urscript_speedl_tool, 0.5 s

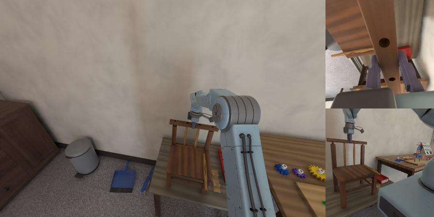R 190 537 589, 0 100 0, 21 0 98, 27. Camera 1487, 0 57 82, 100 0 0

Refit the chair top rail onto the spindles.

speedl(in_tool([0.000, 0.001, 0.024, 0.00, 0.01, 0.00]), a=5)
rq_move(255)
